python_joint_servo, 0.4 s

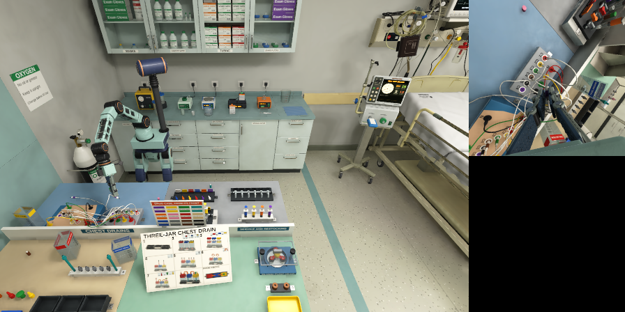R joints 10 43 16 70 -1 47 37, 736 38 1065, 37 17 -91, 53 77 36, 10. Torso joints 400. Base. Camera 1728 746 2056, -81 1 -59, 1 100 0
arm.servo_j([0.175, 0.748, 0.275, 1.219, -0.016, 0.813, 0.646])
arm.gripper.move(0.010)
torso.move(0.400)
base.move(0.000, 0.000, 0.000)

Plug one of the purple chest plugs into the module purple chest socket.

arm.servo_j([0.230, 0.724, 0.299, 1.334, -0.154, 0.628, 0.456])
arm.gripper.move(0.000)
